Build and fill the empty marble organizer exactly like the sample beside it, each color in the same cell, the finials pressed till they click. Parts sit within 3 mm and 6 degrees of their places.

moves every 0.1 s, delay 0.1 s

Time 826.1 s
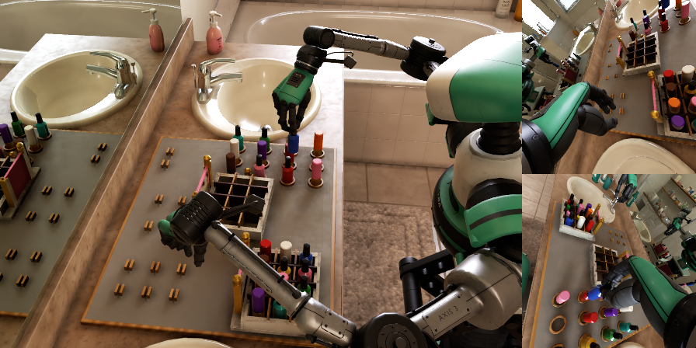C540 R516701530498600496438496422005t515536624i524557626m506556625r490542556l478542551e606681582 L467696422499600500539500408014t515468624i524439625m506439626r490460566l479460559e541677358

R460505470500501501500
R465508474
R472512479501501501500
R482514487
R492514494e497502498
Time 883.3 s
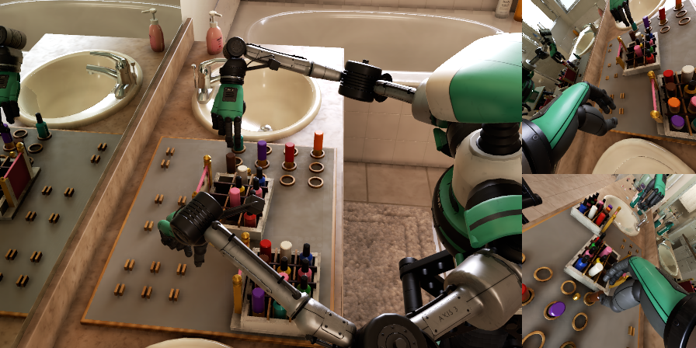C540 R482712537501600498485498401025t515527624i523568626m506568625r490540566l479539560e562685559 L467696422499600500539501408014t515468624i524439625m506439626r490460566l479460559e541677358

R500504549499517500500
R500504543499515500500
R500502537499512501500
R500502528500509501500
R500501519500507500500
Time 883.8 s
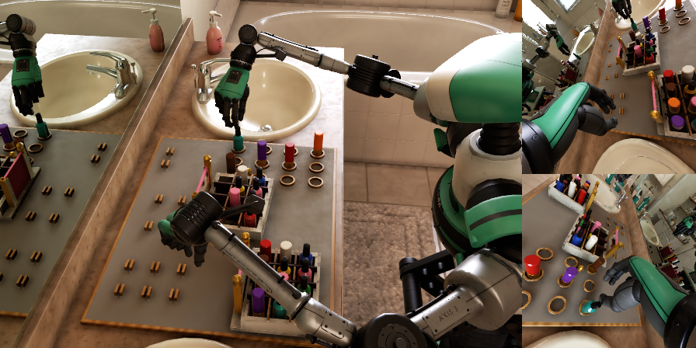C540 R482715561499600496458496409026t515527624i523568626m506568625r490540566l479539560e567684564 L467696422499600500539501408014t515468624i524439625m506439626r490460566l479460559e541677358

R500501509
R500500503
hold
hold
hold
R500510500501500501500
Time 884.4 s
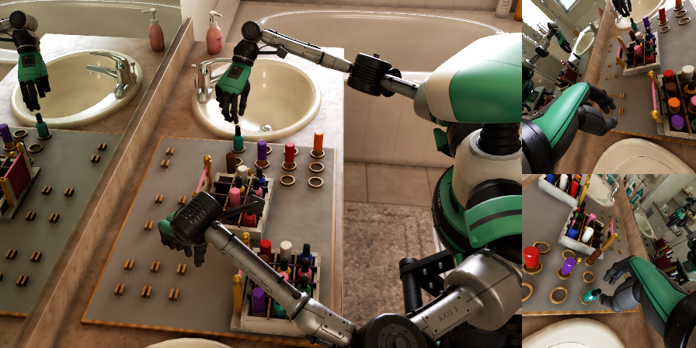C540 R482715566499600496452496412026t515527624i523568626m506568625r490540566l479539560e568683565 L467696422499600500539501408014t515468624i524439625m506439626r490460566l479460559e541677358

R500521500t500503500i500496500m500497500
R500523501t500506500i500494500m500495500
R500518501i500493500m500495500
R500512500t500505500i500493500m500495500
R500508500t500504500i500493500m500495500
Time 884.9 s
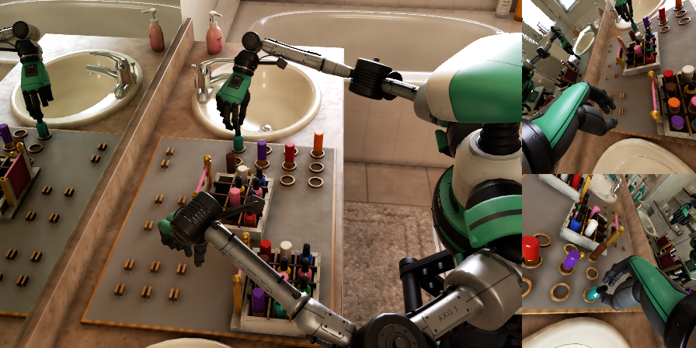C540 R482724566498600496452496412016t515532625i523562626m506563625r490540566l479539560e569687565 L467696422499600500539500408014t515468624i524439625m506439626r490460566l479460559e541677358

R500504500t500504500i500493499m500495500
Rt500499500i500498499m500495500
Rm500495500
Rt500500499m500494499
Rt500507498i499497499m500499499
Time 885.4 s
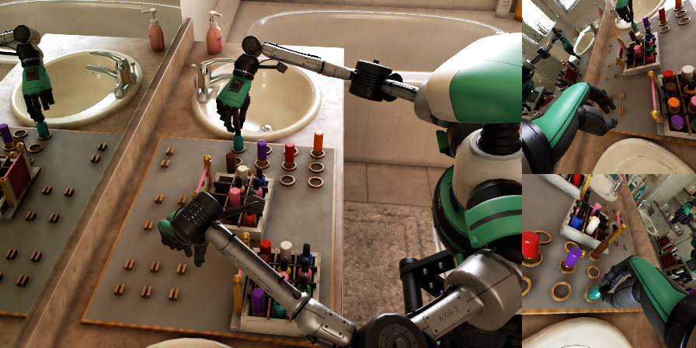C540 R482726566498600496452496412009t515532625i524557626m506556626r490540566l479539560e569688565 L467696422499600500539501408014t515468624i524439625m506439626r490460566l479460559e541677358

Rt501514496i499494498m500498498r500501498l500500498
Rt501516496i499493498m500497498r500500497l501500497
Rt501513496m499495497r500500497
Ri498492497m499494497r500500497l501501497
Rt502512496r500500497
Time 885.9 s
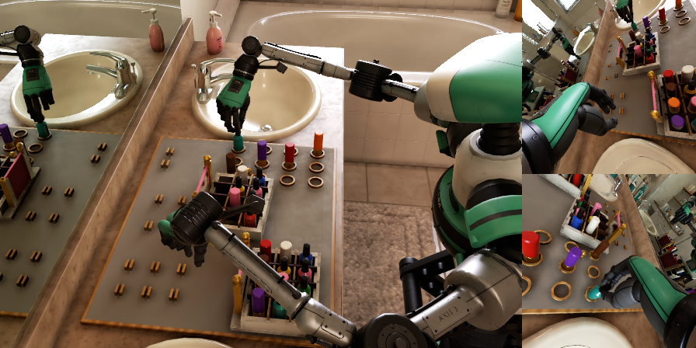C540 R482726566498600496452496412006t515535624i524557626m506556625r490540563l479539557e569688565 L467696422499600500539501408014t515468624i524439625m506439626r490460566l479460559e541677358

Rt502513496r500500497l500500498
Rr500500497l500500498
Rl500500498
Rt503514495i498492497r500501497l500501498
R500498500t503515495i498491497m500494497l500501498
R501489500
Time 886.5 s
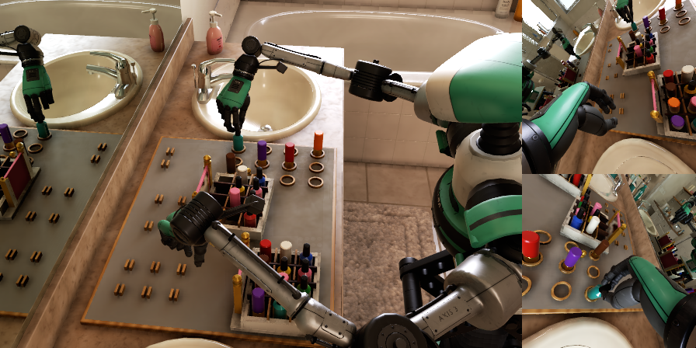C540 R482726566498600496452496412005t514535624i524556625m506555625r490540558l479540553e569688565 L467696422499600500539501408014t515468624i524439625m506439626r490460566l479460559e541677358

R501478499r500501499l500501499
R501466495500502500500e502486504
R500459489500505500500t503516495i498490496m500493497r499501499
R500459478500506500500r499501499
R500464466500507500500t503517494
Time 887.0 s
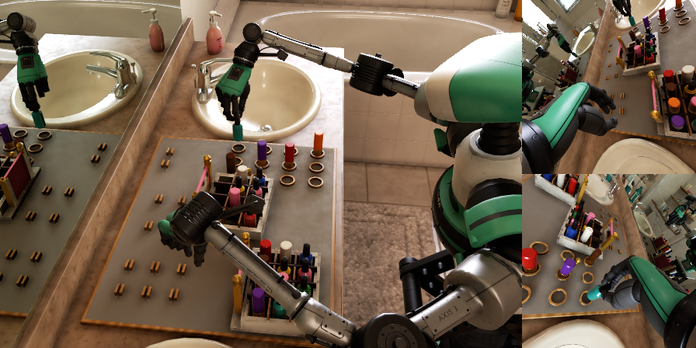C540 R482713564498600497449496414005t515535624i524556626m506555625r490542556l478542551e570683566 L467696422499600500539500408014t515468624i524439625m506439626r490460566l479460559e541677358

R500473457500507500500r500501500
R500482452500507500500
R500490449499507500500
R500493448499508500500e501502501
R500496448499508500500e498500499
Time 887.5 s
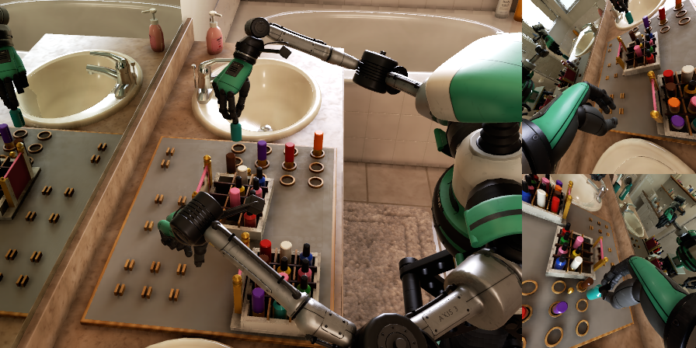C540 R481701542497600498439497421005t515535624i525556625m507555625r490543556l478542551e572684568 L467696422499600500539500408014t515468624i524439625m506439626r490460566l479460559e541677358

R500496448500507500500
R500495447500507500500
R500495447499507500500
R499495448499507501500
R499497448500507500500
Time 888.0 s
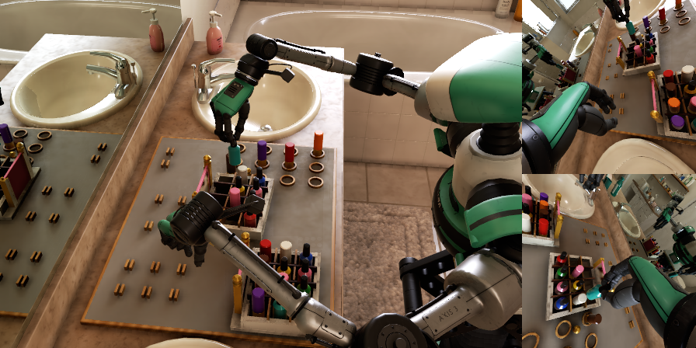C540 R481699515497600498429497430005t515535624i525556625m507555625r490543556l478542551e568684565 L467696422499600500539500408014t515468624i524439625m506439626r490460566l479460559e541677358

R500501448500508500500e484498485
R500506450500507500500e485498485
R500514460499506501500
R500521472499505500500
R500522485500504500500
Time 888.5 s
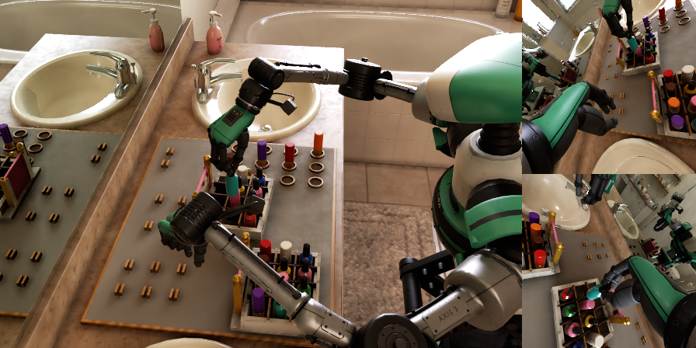C540 R481701489496600499421496439005t515535624i525556625m507555625r490543556l478542551e560684558 L467696421499600500539500408014t515468624i524439625m506439626r490460566l479460559e541677358

R500518494
R501509499
R501503501
hold
hold
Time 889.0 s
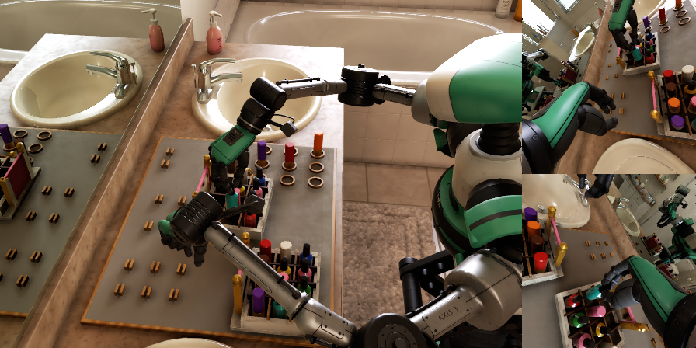C540 R481709485496600499418496442005t515535624i525556625m507555625r490543556l478542551e560687557 L467696422499600500539501408014t515468624i524439625m506439626r490460566l479460559e541677358

hold
R500508501499500502500
R500518501499500503500
R501525501500500502500t504517494i497489496
R500524500
R500520500
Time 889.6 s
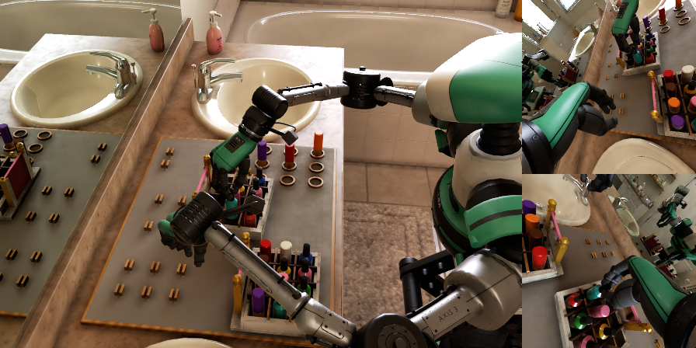C540 R481715486494600498419494442005t515535624i525556626m507555625r490543556l478542551e562690558 L467696422499600500539501408014t515468624i524439625m506439626r490460566l479460559e541677358

R500515500
R501510500
R500506500
R500503500
R500502500t503513496i498492497m499495497
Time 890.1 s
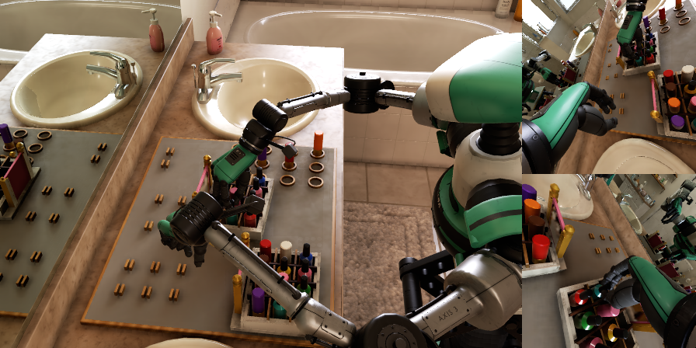C540 R480723486494600498419494442005t515535624i525556626m507555625r490543556l478542551e563693558 L467696422499600500539501408014t515468624i524439625m506439626r490460566l479460559e541677358

Rt501504499i499497499m500498499
Rt500499500i500501500m500501500
Rt500499500i500501500m500501500
Rt500498500i500502500m500502500
Rt500498500i500502500m500503500
Rt500495500i500507500m500508500r500499501l500499501
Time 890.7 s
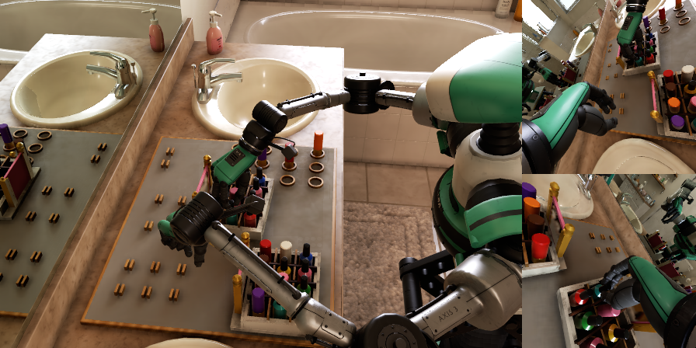C540 R480723486494600498419494442010t515533624i525559626m506557625r490543556l478542551e563693558 L467696422499600500539501408014t515468624i524439625m506439626r490460566l479460559e541677358

Rt500494500i499508500m500509500r500498504l500500503
Rt500497500i499505500m500506500l501498505
Rr500499507l500499503
Rl501498503
Rr500500504l501499503
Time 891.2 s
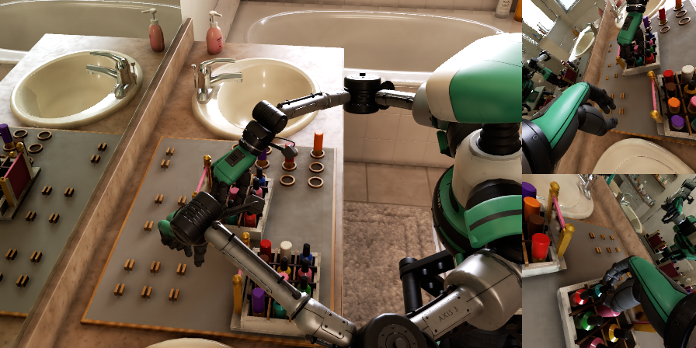C540 R480723486494600498419494442023t515528624i524566626m506566625r490540563l478540556e563693558 L467696422499600500539501408014t515468624i524439625m506439626r490460566l479460559e541677358

Rr500500502
Rl500500502
Rr500500501
R501498500
R501489500
R500480502t500498500i500502499m500502500
R499477514500496500500t500492500i500507499m500507500
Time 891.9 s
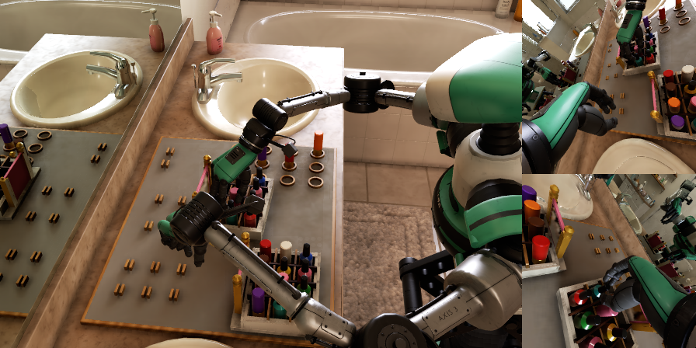C540 R481720486494600498419494442023t515528624i524566626m506566625r490540566l478539559e563693558 L467696422499600500539500408014t515468624i524439625m506439626r490460566l479460559e541677358

R499480528500492499500t500493500i500507500e507488510
R498488541501489498500
R497495547501487498500
R497501549501487498500
R497502549501487498500
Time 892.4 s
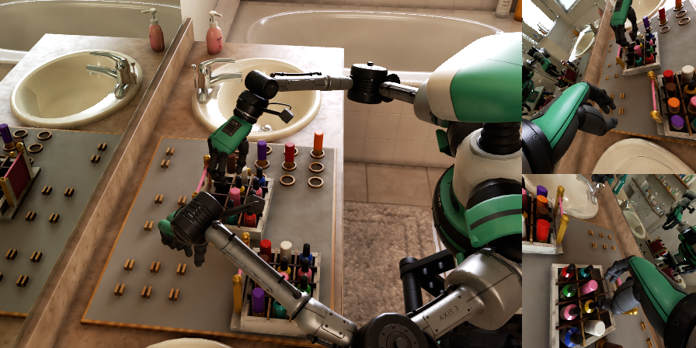C540 R480714504496600498430496429037t515521624i524573625m506573625r490540566l478539559e566689563 L467696422499600500539501408014t515468624i524439625m506439626r490460566l479460559e541676358

R497503549502487498500
R497503547502487498500
R498502542501489499500
R498502536501491499500
R499502527501493499500
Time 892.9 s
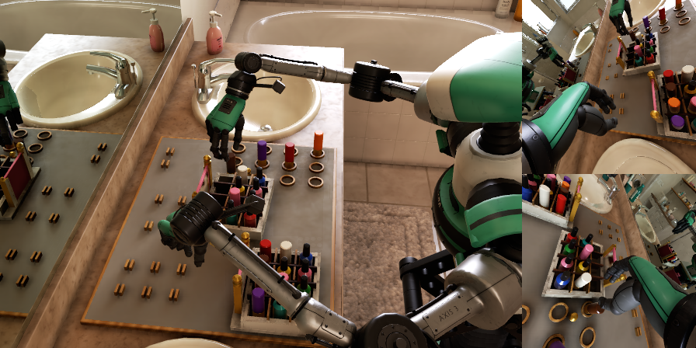C540 R478715528499600499446499416037t515521624i524573625m506573625r490540566l478539559e568688564 L467696422499600500539501408014t515468624i524439625m506439626r490460566l479460559e541677358

R499501518501495499500
R499500510501497500500
hold
hold
hold
hold
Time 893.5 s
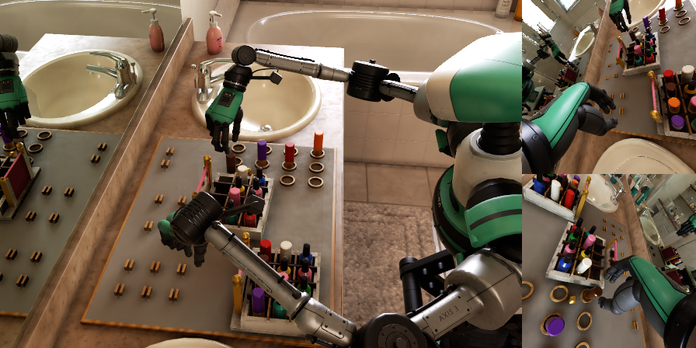C540 R478716534500600500452500412037t515521624i524573625m506573625r490540566l478539559e567687563 L467696422499600500539501408014t515468624i524439625m506439626r490460566l479460559e541677358

R501510500
R501521500501500500500t500504500i500497500m500498500e504505503
R500523501t500506500i500495500m500495500
R500518501t500506500i500494500
R500512500t500505500i500494500m500495500
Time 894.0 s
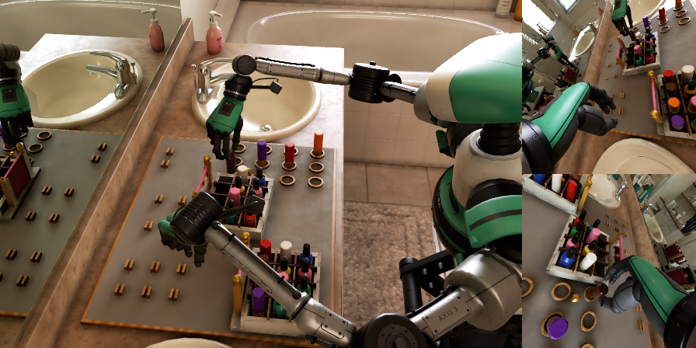C540 R478723535500600501452501412029t515525624i524569626m506570625r490540566l478539559e568689564 L467696422499600500539500408014t515468624i524439625m506439626r490460566l479460559e541677358

R500508499t500504500i500494500m500495500
R500504499t500504500i500494500m500495500
Rt500499500i500499500m500495500
Rm500495500
Rt501503499i499497499m500500499
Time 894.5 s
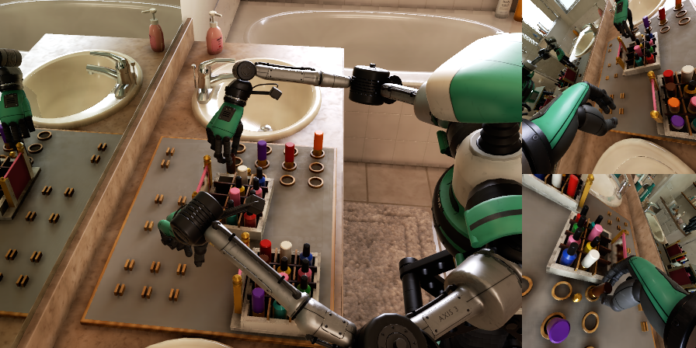C540 R478726534500600501452501412021t515527625i524563626m506563625r490540566l478539559e568691564 L467696422499600500539501408014t515468624i524439625m506439626r490460566l479460559e541677358

Rt501511498i499494499m500499499r500500499l501500499
Rt501516496i499492498m500497498r500500497l501500497
Rt501514496m500495498
Rr500500497l501500497
Rt502512497r500500497
Rr500500497l500501498
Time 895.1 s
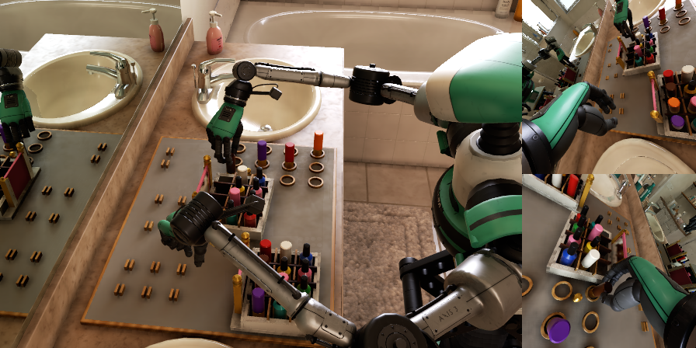C540 R478726534500600501452501412017t514530624i524563626m507563625r490540563l479539556e568691564 L467696422499600500539501408014t515468624i524439625m506439626r490460566l479460559e541677358

Rr500500497l500500498
hold
Ri498492498r500501497l500501498
hold
R500498500
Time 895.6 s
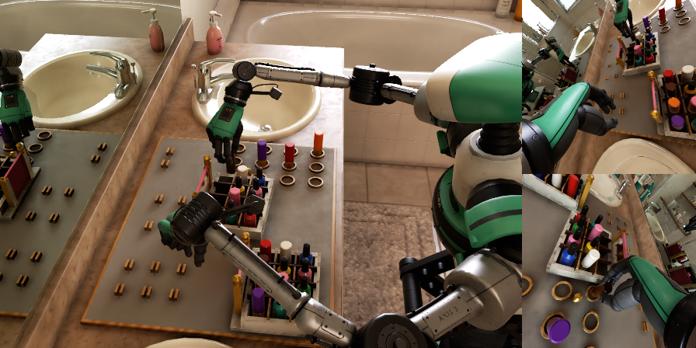C540 R478726534500600501452501412018t515530624i524563626m507562625r490541558l479540553e568691564 L467696422499600500539501408014t515468624i524439625m506439626r490460566l479460559e541677358

R500489500r500501498l500501499
R500478497
R498470486500499500500
R496467473500497500500r499501499
R494468462500497500500
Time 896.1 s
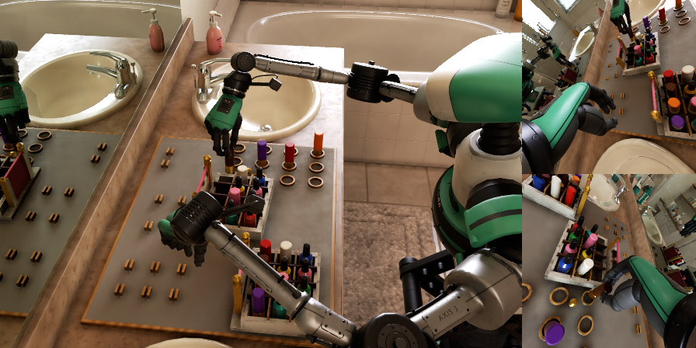C540 R477717531500600501453501412018t515530624i524563626m507562625r490542556l478541551e567688563 L467696422499600500539500408014t515468624i524439625m506439626r490460566l479460559e541677358

R492472457500497500500
R492479458500497500500e482489482
R494487463500497500500e485491484
R496499475
R498508487499499500500
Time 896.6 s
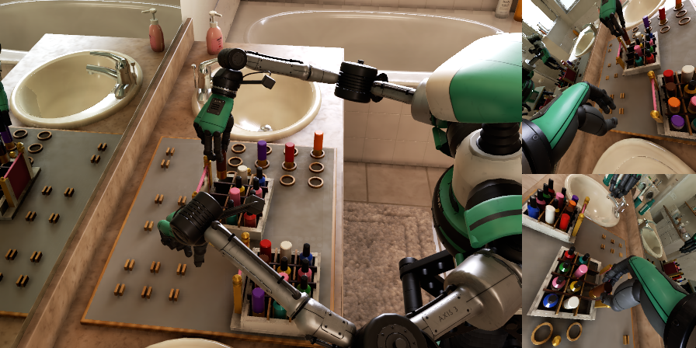C540 R474706510500600501458501409018t515530624i524563626m507562625r490542556l478541551e558683555 L467696421499600500539501408014t515468624i524439625m506439626r490460566l479460559e541677358

R499508496
R500503499
hold
hold
hold
R501510501500500499500
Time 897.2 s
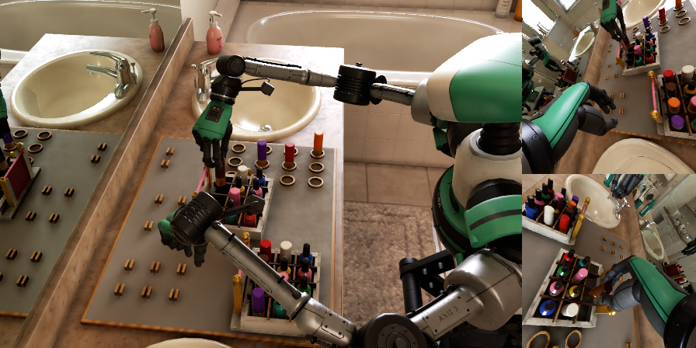C540 R473709508500600500459501409018t515530624i524563626m507562625r490542556l478541551e557684553 L467696422499600500539501408014t515468624i524439625m506439626r490460566l479460559e541677358

R501520501500500498500
R500525501500500498500
R500524500
R500520500
R501515500
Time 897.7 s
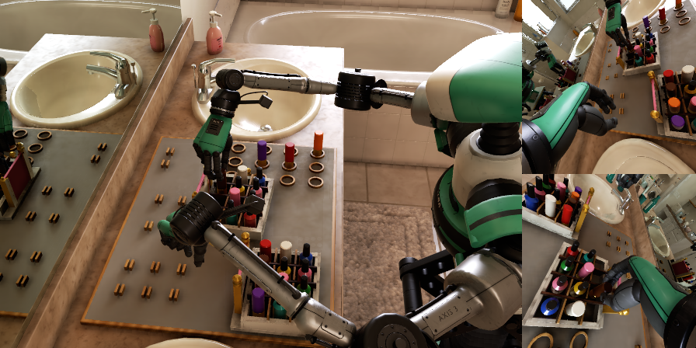C540 R473719509503600500459502409018t515530624i524563626m507562625r490542556l478541551e557688553 L467696422499600500539500408014t515468624i524439625m506439626r490460566l479460559e541677358

R500509500
R500506500
R500504500t501512497i499491497m499496499r500501500
Rt501509498i499493498m499497499
R501501500t500503500i500498500m500499500r500500499
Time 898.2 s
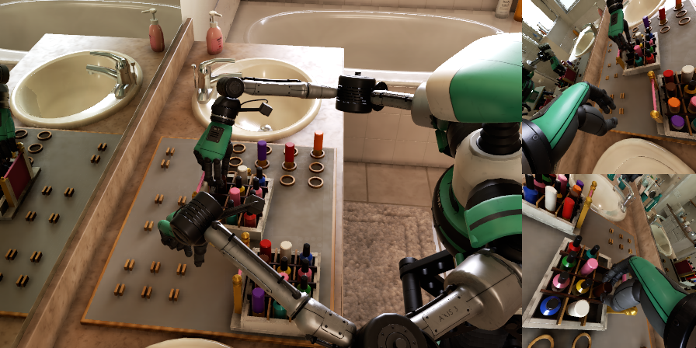C540 R473723509503600500459501409017t514529624i524562626m506562625r490543556l478541551e558690553 L467696422499600500539501408014t515468624i524439625m506439626r490460566l479460559e541677358

Rt501500500i500501500m501501500r500499500
Rt500499500i500502500m501502500
Rt500499500i500502500m500502500
Rt500498500i499503500m500503500
Rt500495500i499507500m500506500r500500501l500499501
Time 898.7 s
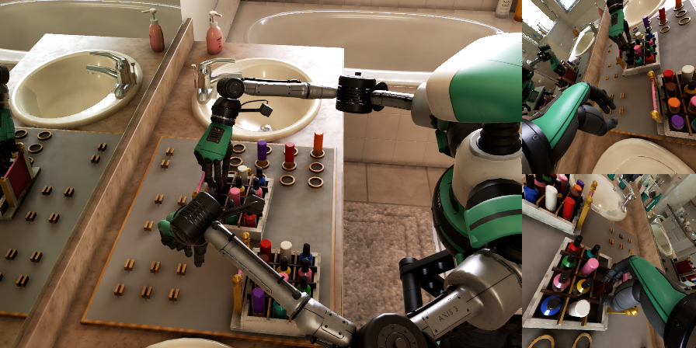C540 R473724509503600500459501409022t514527625i524565626m507564625r490542556l478541551e558691553 L467696422499600500539500408014t515468624i524439625m506439626r490460566l479460559e541677358

Rr500498503l500499504
Ri500503499r500499506l500499503
Rt501500499r500499504l501499506
Rt501500500l501499504
Rr500500502l501499504
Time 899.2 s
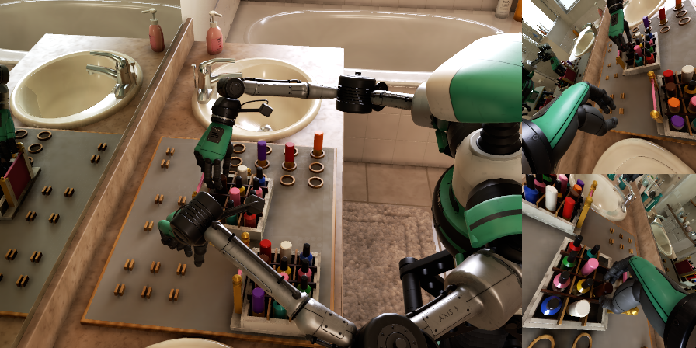C540 R473724509503600500459501409032t515523624i523570625m507570625r490540562l478539557e558691553 L467696422499600500539501408014t515468624i524439625m506439626r490460566l479460559e541677358

Rr500500502
Rr500500502
Rr500500502
R500498500r500500502
R500488500
R502478502500502500500t500498499i501503500m500503500r500500501
R511476509500508500500
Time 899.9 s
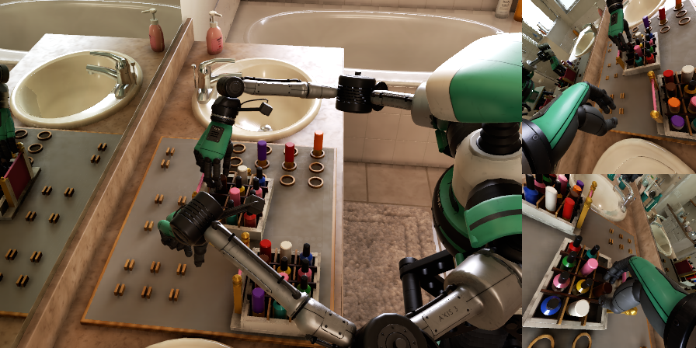C540 R473722509503600500459501409032t515523625i523570625m507570625r490540565l479539560e558690553 L467696422499600500539500408014t515468624i524439625m506439626r490460566l479460559e541677358

R520481517500514500500t500498500e524494529
R526488522500517500500
R529494524500518500500
R529498524500518500500
R529500524500518500500
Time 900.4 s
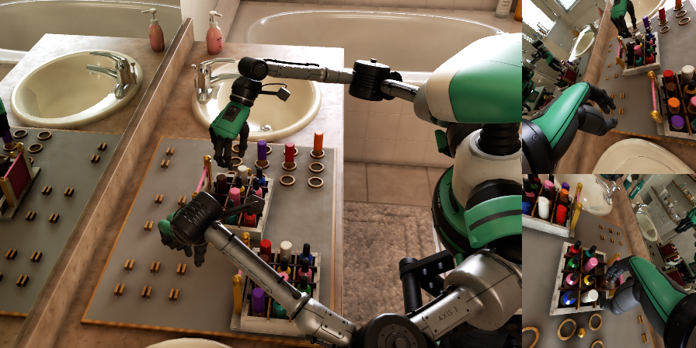C540 R483714517502600500438501421037t515521624i524573625m507573625r490540566l479539560e570687566 L467696422499600500539501408014t515468624i524439625m506439626r490460566l479460559e541677358

R528501524500518500500
R528501524500518500500
R528502524500518500500
R529502524500518500500
R529502524501518500500
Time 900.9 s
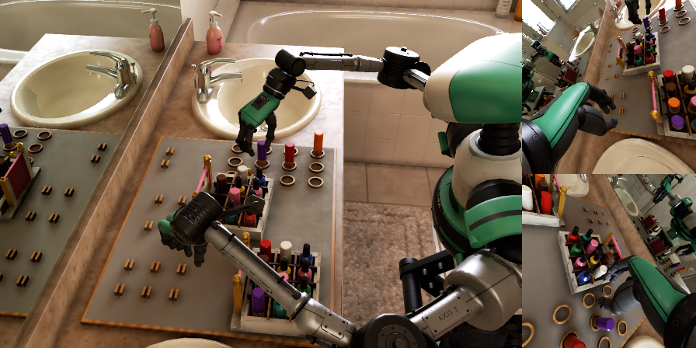C540 R498714530501600500416501446037t515521624i524573625m507573625r490540566l479539560e591685578 L467696422499600500539501408014t515468624i524439625m506439626r490460566l479460559e541677358

R528502524501518500500
R527502523500518500500
R526502522500517500500
R522501518500514500500
R516501514500510499500
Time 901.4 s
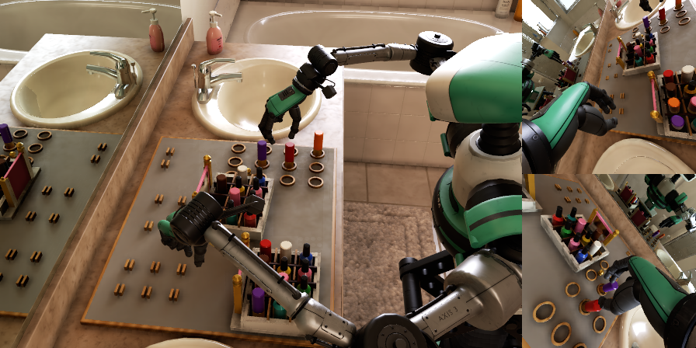C540 R512715542500600500403500476037t515521624i524573625m507573625r490540566l479539560e613677583 L467696422499600500539501408014t515468624i524439625m506439626r490460566l479460559e541677358

R509501507500505499500
R503500503
hold
hold
hold
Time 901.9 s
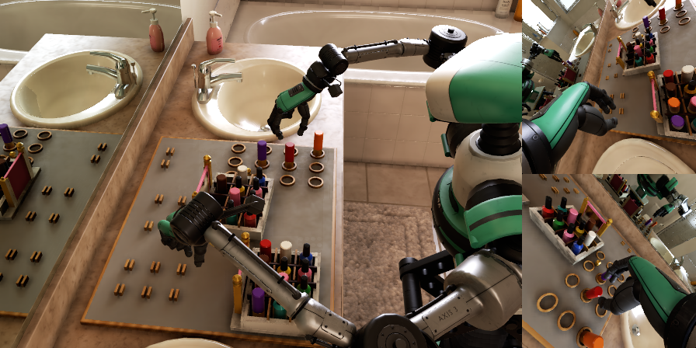C540 R517716546501600500401501485037t515521624i524573625m507573625r490540566l479539560e619674582 L467696422499600500539501408014t515468624i524439625m506439626r490460566l479460559e541677358

R500510499
R500521500501501500500t500503500i500498500m500498500
R501523500t500506500i500496500m500496500
R500518500i500496500m500496500
R500513500t500505500i500496500m500496500
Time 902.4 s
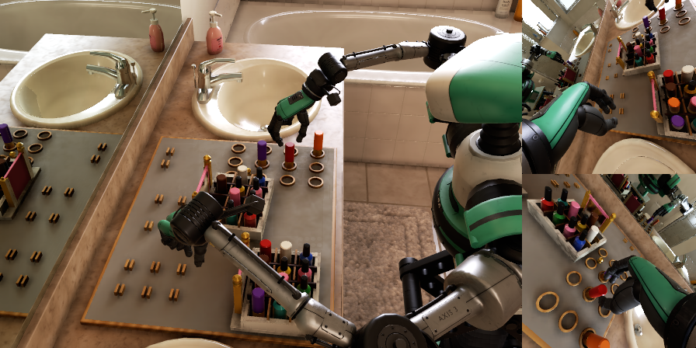C540 R517722546501600501401501486033t515523624i524571625m507571625r490540566l479539560e619674582 L467696422499600500539501408014t515468624i524439625m506439626r490460566l479460559e541677358

R500508500t500504500i500496500m500496500
R501504500t500504500i500496500m500496500
Rt500504500i500496500m500496500
Rt500504500i500496500m500496500
Rt500500499i499500500m499500500
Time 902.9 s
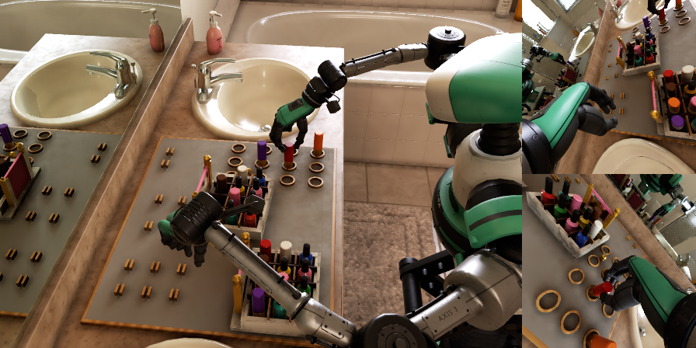C540 R517726546501600501401501486021t515529625i524565625m507565625r490540566l479539560e619674582 L467696422499600500539501408014t515468624i524439625m506439626r490460566l479460559e541677358

Rt500507498i499498499m499498499r500500499l500500499
Rt501514496i499495498m499495498r500500497l500500498
Rt502517495i499492498m500492497l501500497
Ri499492498r500500497
Rt501515495i499491498m500492497r500500497l501501497
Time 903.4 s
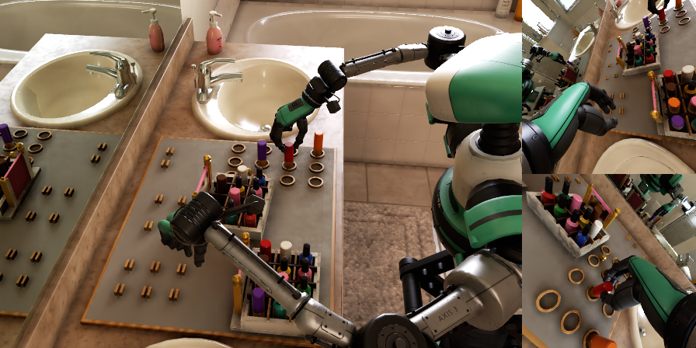C540 R517726546501600501401501486017t515532624i524565625m506564625r490540563l479539558e619674582 L467696422499600500539501408014t515468624i524439625m506439626r490460566l479460559e541677358

Rr500500497
Rr500500497l500500498
Rr500501497l500500498
hold
Rr500501498l500501498
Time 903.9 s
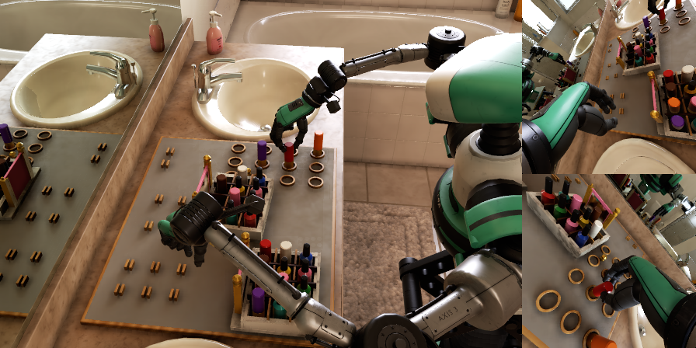C540 R517726546501600501401501486017t515532624i524564625m506564625r490540559l479539554e619674582 L467696422499600500539501408014t515468624i524439625m506439626r490460566l479460559e541677358

R500498500
R500489500
R499478499500501500500r499501499l500501499
R496469498500507500500
R492466495500513500500
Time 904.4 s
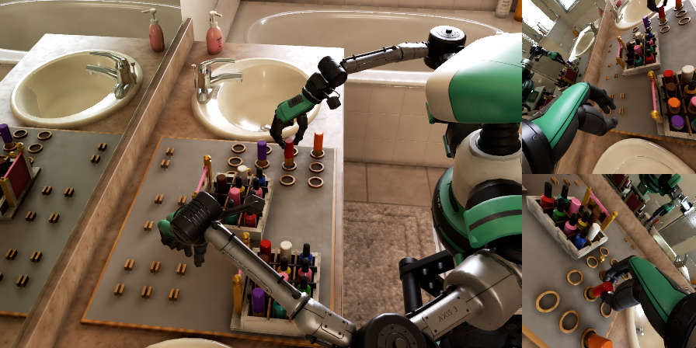C540 R517722546501600501401501487017t515532624i524564625m506564625r490541557l478541552e619674582 L467696422499600500539500408014t515468624i524439625m506439626r490460566l479460559e541677358

R486468491500517500500r500502499
R481473488500518500500
R477478485500519500500e455512495 L500500500
R474482483500519500500
R472485482500519501500
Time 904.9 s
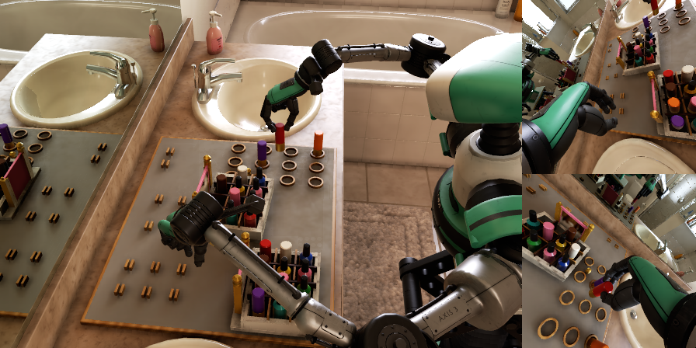C540 R509707541501600500401501516017t515532624i524564625m506564625r490543556l478541551e603680582 L467696422499600500539500408014t515468624i524439625m506439626r490460566l479460559e541677358

R472489481500518500500
R471491481501518500500
R470492481501519500500
R470494481500519501500
R471495481500519501500
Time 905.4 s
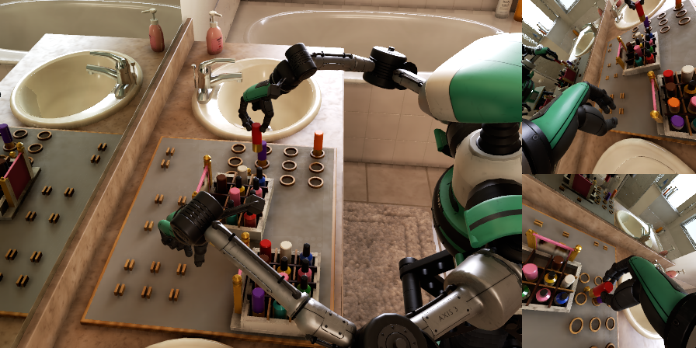C540 R494701532501600501412501548017t515532624i524564625m506564625r490543556l478541551e576683571 L467696422499600500539500408014t515468624i524439625m506439626r490460566l479460559e541677358

R471498481501518500500
R471501481501518500500
R473510483500518501500
R478517486500517501500
R487520492500512501500
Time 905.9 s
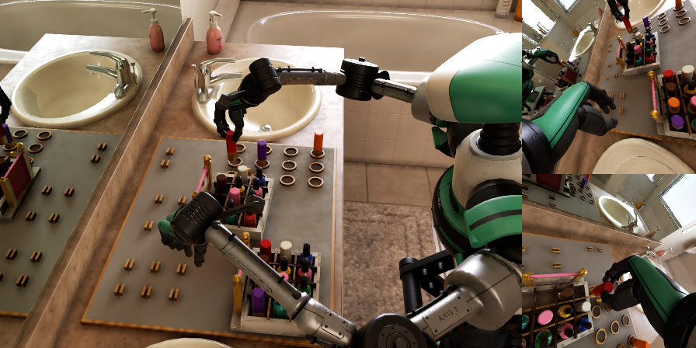C540 R479701522501600501433500575017t515532624i524564625m506564625r490543556l478541551e557682554 L467696421499600500539500408014t515468624i524439625m506439626r490460566l479460559e541677358

R495518497500506500500
R499511500
hold
hold
hold
